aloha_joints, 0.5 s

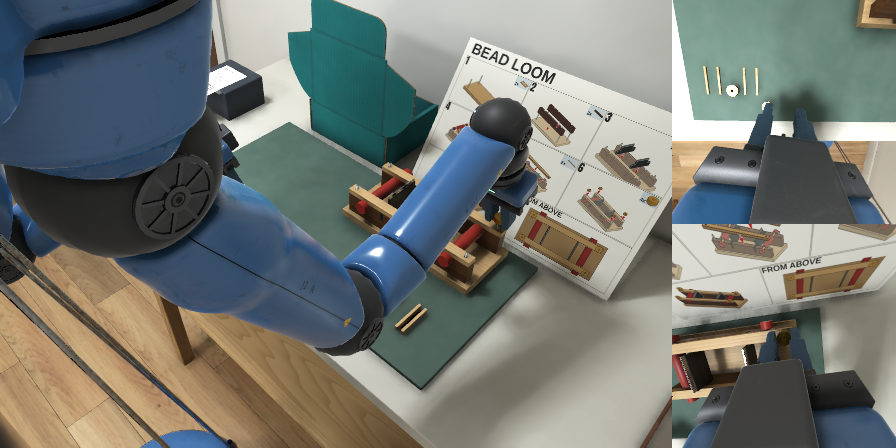R joints -1 24 90 0 -93 0, 642 -204 108, 34 1 -94, 2 -100 0, 20. L joints -5 -13 132 1 -101 -4, 398 184 94, 31 -5 -95, -16 -99 0, 32. Torso joints 720. Base. Camera -16 -481 734, 51 51 -69, 70 -72 -1
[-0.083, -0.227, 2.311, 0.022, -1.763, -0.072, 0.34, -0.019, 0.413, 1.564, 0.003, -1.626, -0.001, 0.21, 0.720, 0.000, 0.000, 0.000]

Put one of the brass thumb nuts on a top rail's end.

[-0.013, -0.335, 2.314, 0.002, -1.633, 0.000, 0.34, -0.020, 0.413, 1.563, 0.002, -1.625, -0.001, 0.00, 0.720, 0.000, 0.000, 0.000]
